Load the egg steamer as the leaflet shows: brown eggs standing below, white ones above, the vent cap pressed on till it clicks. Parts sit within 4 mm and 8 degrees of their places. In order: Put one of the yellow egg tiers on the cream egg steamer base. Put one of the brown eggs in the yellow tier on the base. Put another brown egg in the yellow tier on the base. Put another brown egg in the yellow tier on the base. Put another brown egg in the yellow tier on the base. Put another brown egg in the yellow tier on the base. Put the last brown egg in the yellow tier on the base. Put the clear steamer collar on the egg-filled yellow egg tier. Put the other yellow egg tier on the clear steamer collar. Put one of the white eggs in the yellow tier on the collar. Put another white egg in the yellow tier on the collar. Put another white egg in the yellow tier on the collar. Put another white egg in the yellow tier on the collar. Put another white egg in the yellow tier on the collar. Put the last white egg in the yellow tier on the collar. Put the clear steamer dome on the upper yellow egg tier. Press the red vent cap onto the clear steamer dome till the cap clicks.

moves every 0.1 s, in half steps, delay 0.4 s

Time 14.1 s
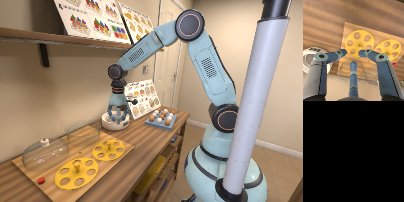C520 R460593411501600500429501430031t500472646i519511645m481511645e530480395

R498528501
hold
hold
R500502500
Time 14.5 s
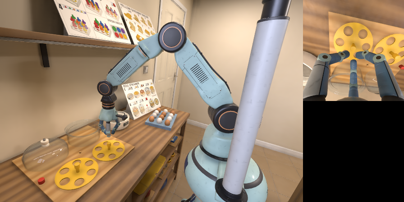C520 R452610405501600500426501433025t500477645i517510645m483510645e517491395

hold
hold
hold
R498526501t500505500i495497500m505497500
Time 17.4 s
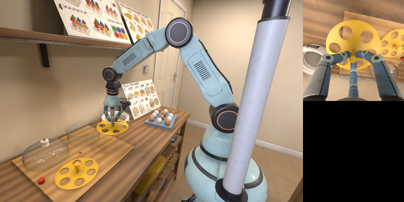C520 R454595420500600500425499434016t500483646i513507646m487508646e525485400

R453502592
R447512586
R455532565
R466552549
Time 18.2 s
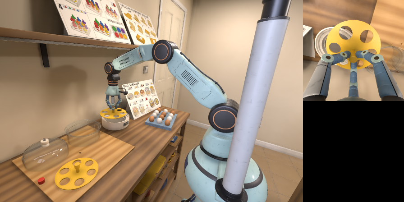C520 R442596460501600499425500434016t500483646i513507646m487508646e513504420

hold
hold
Ri480490487m519487487
hold
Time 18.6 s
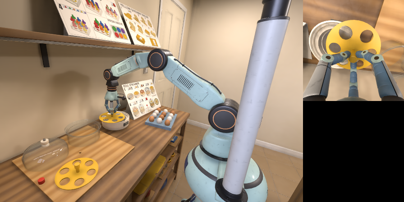C520 R440605464500600500424500435016t500483646i513507646m487508646e510512423

hold
R503500520
R506502541
R508506556502502499500
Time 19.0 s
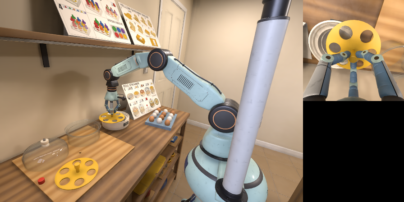C520 R440605464500600500424500435016t500483646i513507646m486508646e510511423

R510508562
R509518553
R507526538
R503530520500502500500
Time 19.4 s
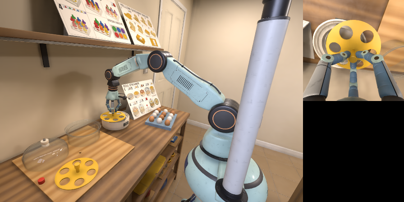C520 R440606469500600500424500435016t500483646i513507646m486507646e510513425

R501530506
R500526500
R500516500
R500508500
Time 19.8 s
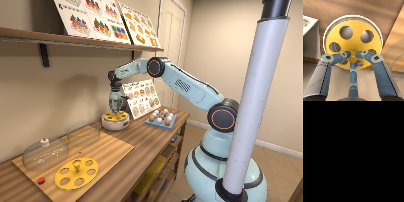C520 R442610480500600500423501436016t500483646i513507646m486507646e510521431

hold
hold
Ri481490488
hold
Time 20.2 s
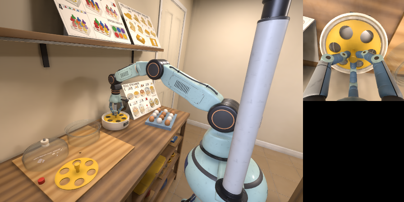C520 R442615480500600500423501436016t500483646i513507646m486507646e509524432

hold
R500502500t500508496i490495495m510493494
Rt500501500i499500500m501500500
Rt500498500i502501500m498501500
R500500500t500496500i503502500m497502500
R500486500t500489500i510506500m491505500
R504470500t500480500i518511500m482511500
R526462505t500486500i515509500m486508500
R553462510i509505500
R581474514501500502500
R600488519502500503500
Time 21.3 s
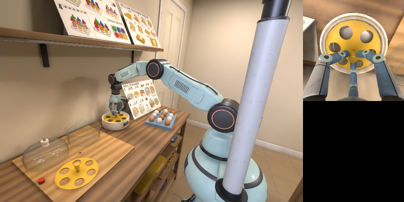C520 R442614480501600500423501436026t500478646i517510646m482510647e509523432

R609496521
R611502521501502502500
R609506521501502502500
R610508520501502502500
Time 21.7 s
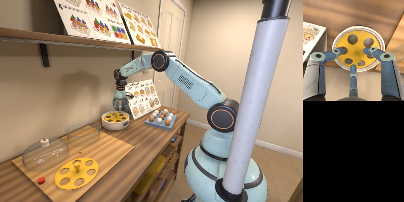C520 R453607482499600501423500436057t500464646i531518647m468518647e516510431

R607512519501500502500
R606516520501500502500
R600520519
R590524518501502502500
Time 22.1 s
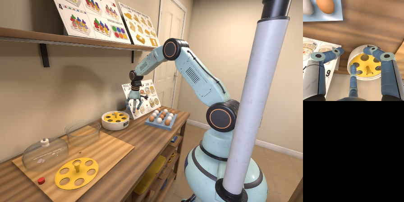C520 R477607486497600502422499437057t500464646i532518647m468518647e529497432

R561530512
R537532508500500500500
R518522503
hold
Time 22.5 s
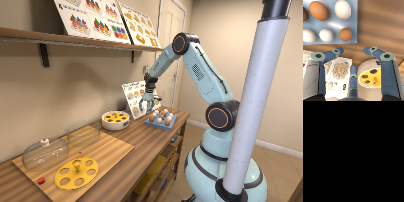C520 R500610491495600503422497437057t500464646i532518647m468518647e540491434

hold
hold
hold
R497524499t500505500i496498500m505498500
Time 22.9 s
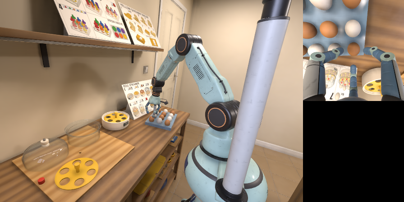C520 R510616493493600503422496438057t500464646i532518647m468518647e544492437

R495546499
R495550499t500505500i496498500m505498500
R497536499t500505500i496497500m505497500
R500520500t500505500i496497500m504497500
R500506500t500505500i496497500m504497500
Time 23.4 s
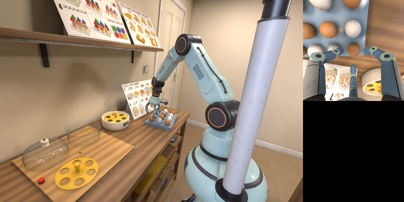C520 R510618492494600503422497438055t500465646i531518647m469518647e543493438

Rt500499500i496498500m505497500
Rt500499500i496498500m501500500
Ri496498500
Rt500501500i499500500m503498499
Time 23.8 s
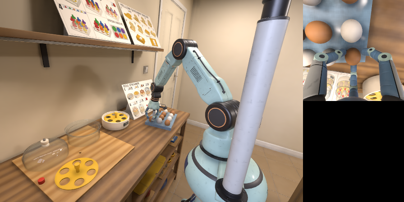C520 R509626492494600503422497438042t500472646i526515647m475515647e541497441

Rt500506498i494497497m509495497
Rt500510497i489494495m514492495
R500498500t500508497i490495495m512493495
R500486500i491495496
R500470500
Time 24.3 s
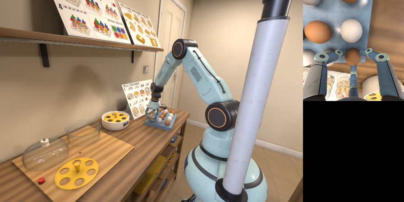C520 R509626492494600503422497438039t500471647i522512647m476514647e541497441

R497450499
R492434498500502500500
R474420495500504500500
R453418491499504498500
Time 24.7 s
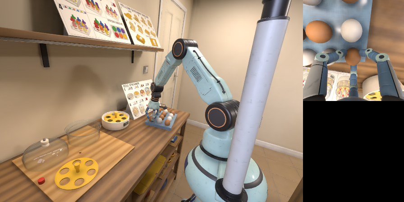C520 R509625492494600503422497438036t500473646i521512646m478513647e541497440

R430432489497506499500t500508497i489495496m512493495
R412448486498506501500t500510497i488494495m513492494
R402466485500506500500t500511496i487493494m515492493
R397478485500506500500
